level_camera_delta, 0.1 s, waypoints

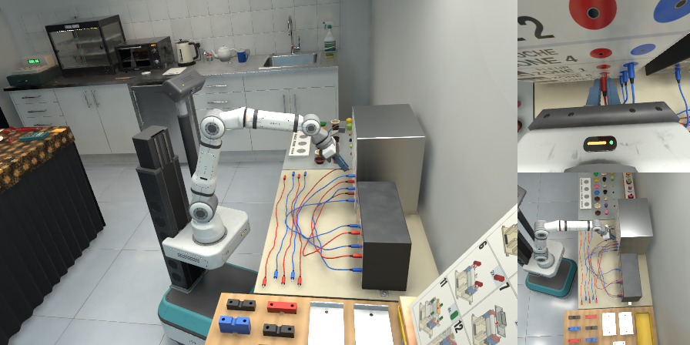R 262 742 1301, 56 82 -9, -16 0 -99, 11. Base. Camera 909, -5 49 87, 99 11 0

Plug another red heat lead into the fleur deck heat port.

R525501495500499500489
